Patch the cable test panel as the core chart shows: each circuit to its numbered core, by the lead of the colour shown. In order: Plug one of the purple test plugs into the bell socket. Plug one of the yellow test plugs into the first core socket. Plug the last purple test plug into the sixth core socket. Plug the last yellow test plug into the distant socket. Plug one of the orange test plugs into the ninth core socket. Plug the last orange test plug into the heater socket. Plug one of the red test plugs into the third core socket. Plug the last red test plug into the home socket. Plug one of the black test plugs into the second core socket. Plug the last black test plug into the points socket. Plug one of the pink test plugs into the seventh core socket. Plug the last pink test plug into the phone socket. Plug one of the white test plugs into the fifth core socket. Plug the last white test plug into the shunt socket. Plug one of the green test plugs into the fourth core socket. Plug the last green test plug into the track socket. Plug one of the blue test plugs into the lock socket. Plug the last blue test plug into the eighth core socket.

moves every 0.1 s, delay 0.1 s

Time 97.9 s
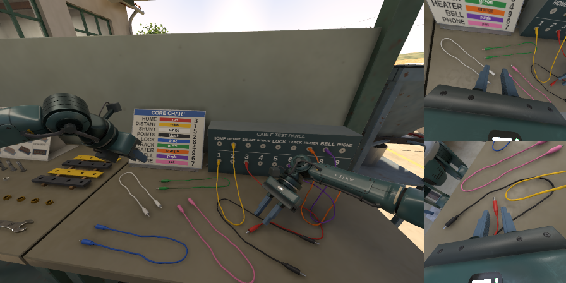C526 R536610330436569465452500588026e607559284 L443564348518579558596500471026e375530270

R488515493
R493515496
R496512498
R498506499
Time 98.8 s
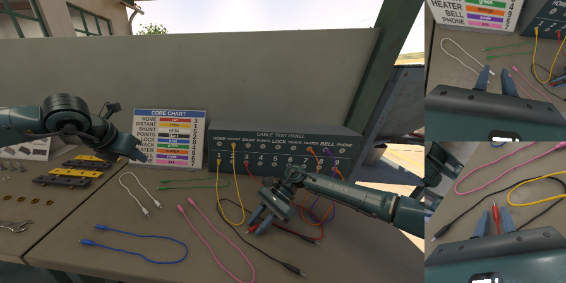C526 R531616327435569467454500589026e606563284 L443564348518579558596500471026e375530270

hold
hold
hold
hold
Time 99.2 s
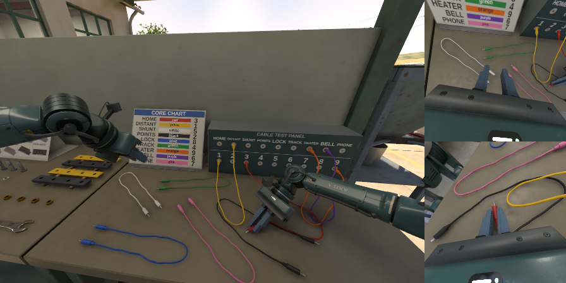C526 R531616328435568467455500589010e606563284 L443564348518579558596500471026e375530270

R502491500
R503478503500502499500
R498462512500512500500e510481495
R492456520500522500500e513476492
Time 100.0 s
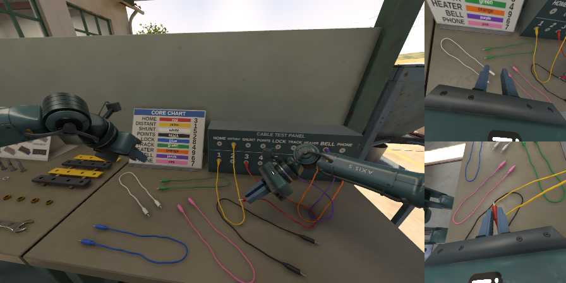C526 R525593339427569500500500600010e611551280 L443564348518579558596500471026e375530270

R483482529500536500500e496467502
R483484528500536500500e487455507
R485484525501532500500e481451508
R487485522501528501500e475451508
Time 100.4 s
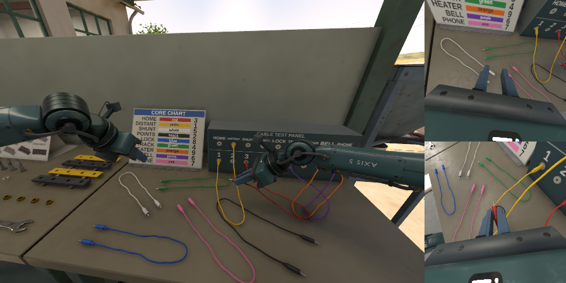C526 R518585350436568535548500588010e610538281 L443564348518579558596500471026e375530270

R489486520500526501500e470455508
R489485520500526500500e471469509
R489483520500527500500e473486512
R488482523501530501500e469491515
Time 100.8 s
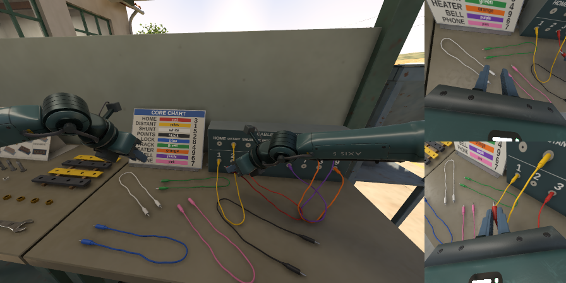C526 R513579358453568556576499565010e599520285 L443564348518579558596500471026e375530270

R486484525501533501500
R484488527501535500500
R484494528501536500500
R487499529501533500500
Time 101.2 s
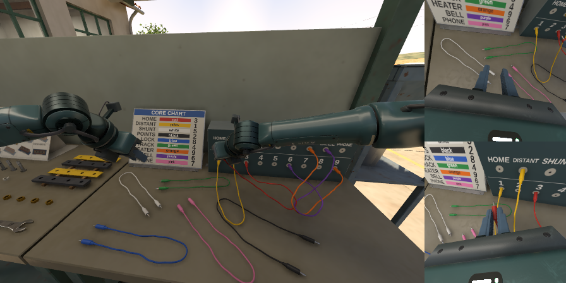C526 R507574369484568572597499523010e582517292 L443564348518579558596500471026e375530270

R491505532501526500500
R495509531501517501500
R500510524500508501500
R502508516
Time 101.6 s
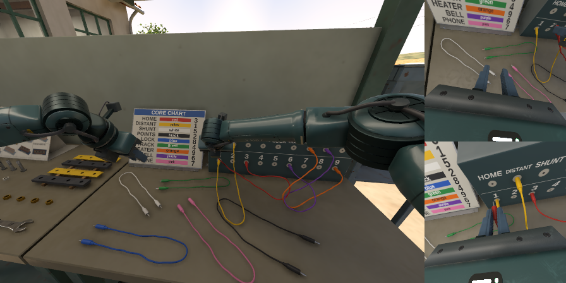C526 R503576382508567574600500490010e560521298 L443564348518579558596500471026e375530270

hold
R500502502
hold
hold
hold
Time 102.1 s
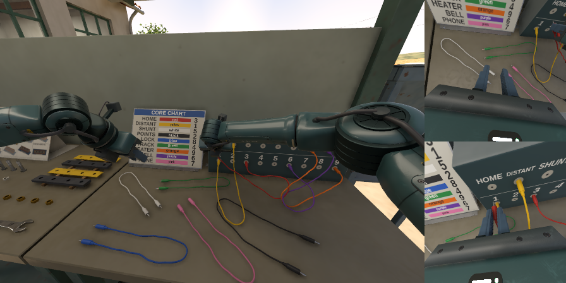C526 R504577385508567574599500490010e558524299 L443564348518579558596500471026e375530270

R502499506
R503499513
R503500516
R502500515
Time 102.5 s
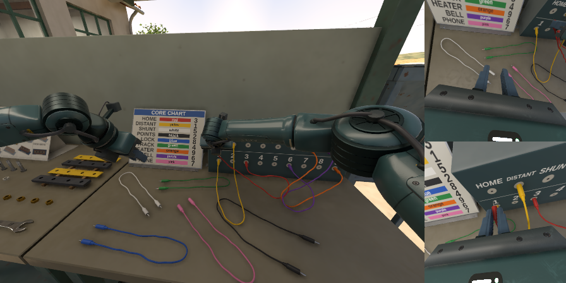C526 R504577388508567574599500490010e557525300 L443564348518579558596500471026e375530270

R502500512
R501499510
R501500507
R500500506
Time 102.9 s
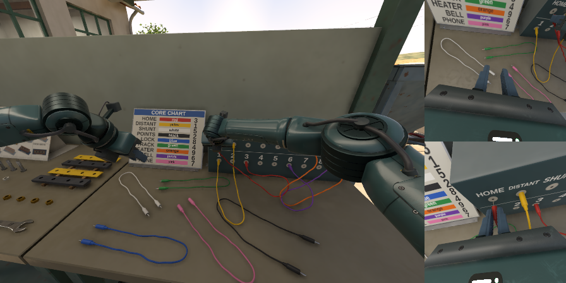C526 R505577393508567574599500490010e554528300 L443564348518579558596500471026e375530270

R500500505
R500499505
R501500504
hold
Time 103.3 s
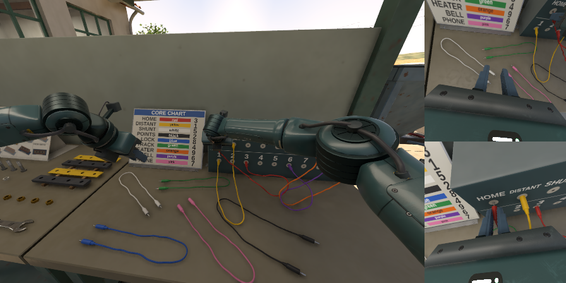C526 R505577395508567574599500490010e553530301 L443564348518579558596500471026e375530270

hold
R501501504
R501501508
R501501510
R501501510
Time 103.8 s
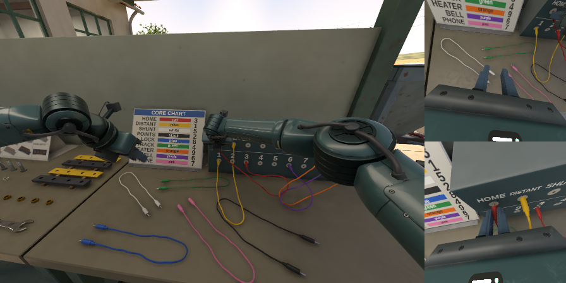C526 R505577396508567574599500490010e552531301 L443564348518579558596500471026e375530270

R501501511
R501501511
hold
hold
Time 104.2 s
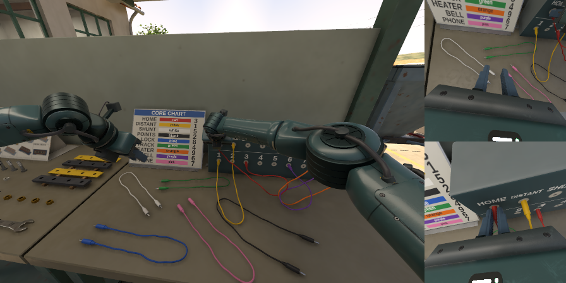C526 R505577398508568573599500489010e549532302 L443564348518579559596500471026e375530271

hold
R501501507
R501501504
R500501502
R500501500501499500516
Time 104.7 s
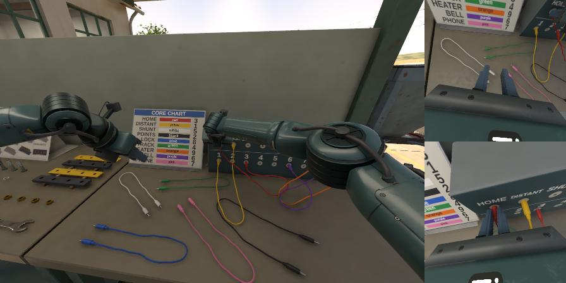C526 R506577398508568573599500489010e550532301 L443564348518579559596500471026e375530271

R500501499
hold
hold
R500498498 L502500499500501500500
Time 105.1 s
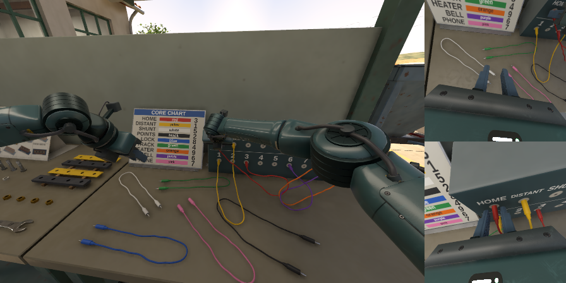C526 R506577397508567574599500490026e551531301 L443564348518579558596500471026e375530270

R498491488e507485497 L513504498500506500500
R499481476 L528508496500511500500
R507474464 L542512493501517500500
R518473457499501500500 L553515491501522500500
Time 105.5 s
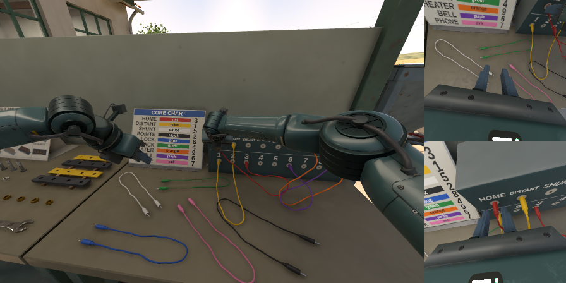C526 R505573392508567574600500490026e555526300 L449566347523579557593500464026e376529272

R534481458498501501500 L557516490500524500500e518491525
R546489461497500501500 L558516489500525499500e523491528
R555496465496500500500 L558516489501525499500e525493529
R557498467496500500500 L559517489501525499500
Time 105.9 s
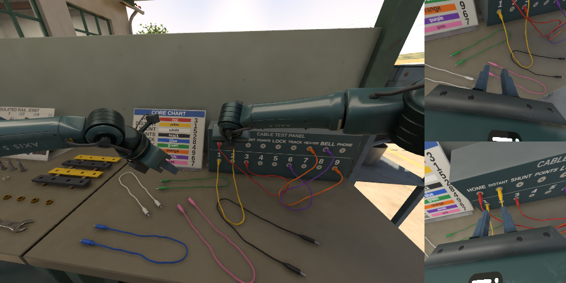C526 R517565375507568573599500490026e574513293 L471572344540579547576500435026e383526283

R557499468496501500500e554494470 L558517490500524499500
R557499468496501500500e551497466 L558517490500524499500
R557499468497500500500e550501462 L558516490500525499500
R556499469497500500500e549506459 L557515489500525499500
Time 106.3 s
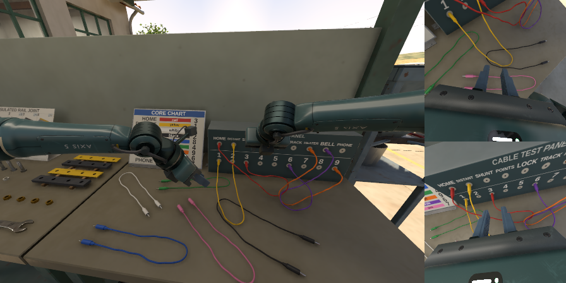C526 R541564362508571570599500489026e597510280 L496580339555578530548500412026e397525296

R556499468496500500500e546510457 L557516489501524499500
R557499468496501500500e543515454 L557516489501524499500
R556499468496501501500e539519452 L556516489500525499500
R556499468496500501500e535524450 L556516489500525499500
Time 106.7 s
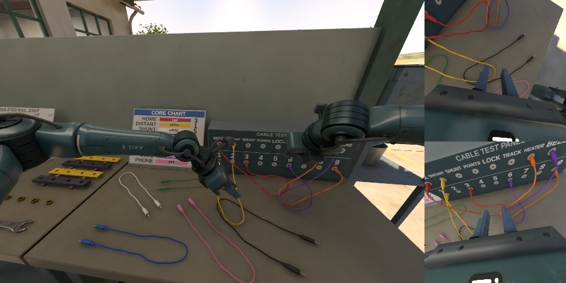C526 R564563349507574567599500489026e616515262 L520586335562578509515500401026e415531309

R556499468497500500500e530528450 L556516489500524499500
R556499468497500500500e525532450 L557517489500524499500
R556499468497500500500 L555518490501524499500
R554499470496500500500 L550520491501521498500
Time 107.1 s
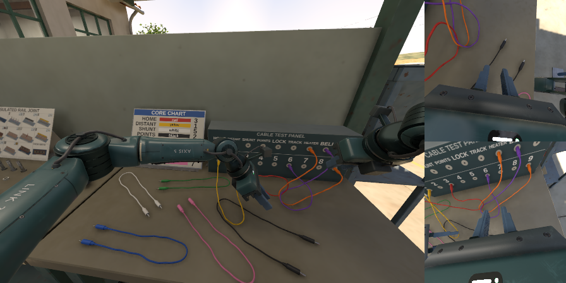C526 R588562335507577564599500489026e630526241 L544593330562577486479499402026e439543316

R548499473 L538523492500515499500
R541499477497501500500 L526525493500509499500
R531499482 L514521496501504499500
R521499488 L507516498
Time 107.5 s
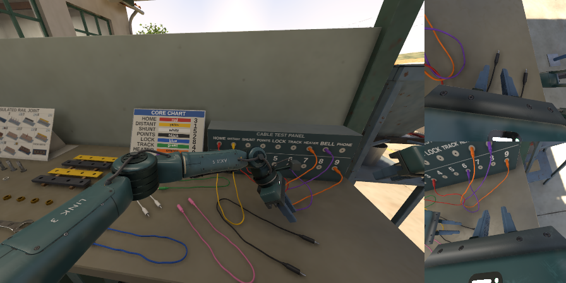C526 R608562324506579561599500489026e634541225 L561603326558576471456499410026e460554314

R511499494499500500500 L502508500
hold
L500500501
hold
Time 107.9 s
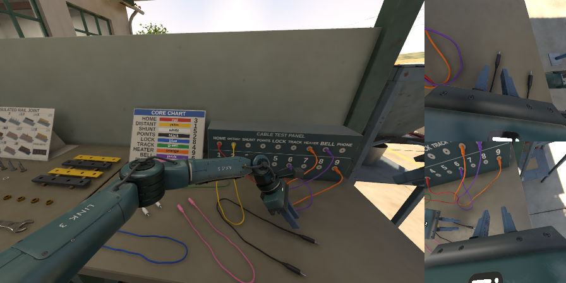C526 R614561321506580560599500489026e634545222 L563607325558576471455500410026e462556313

hold
hold
L505504496
L511508492500501501500
L515511489500502501500
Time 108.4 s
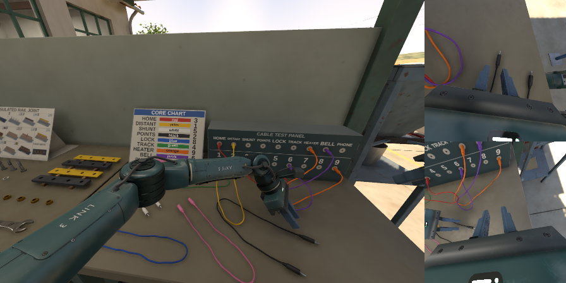C526 R614561321507580559599500489026e634544222 L564607325558576471456500410026e463557313

L515513489500502500500
L512515491
R500500500 L509516494500501500500
L505514496
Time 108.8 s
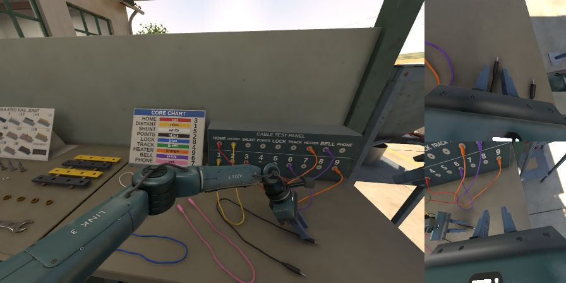C526 R614561321507580559599500489026e634544222 L569613321557577470454499411026e469560311

L502511498
L501506499
hold
L500501500500500500474
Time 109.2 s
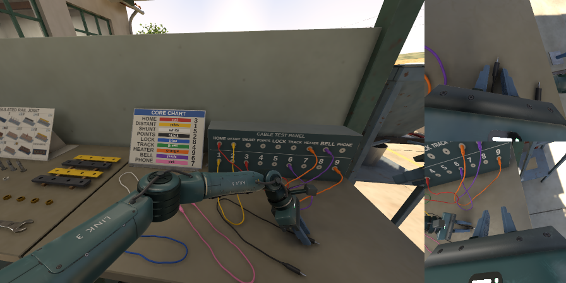C526 R614561321507580559599500489026e634544222 L571617320556577469453499412026e471562310

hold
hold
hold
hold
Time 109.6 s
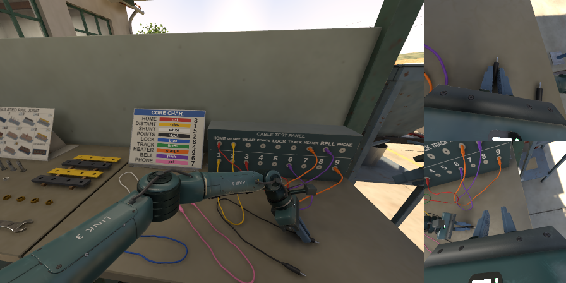C526 R614561321507580559599500489026e634544222 L571617320557577470453500412011e471562310

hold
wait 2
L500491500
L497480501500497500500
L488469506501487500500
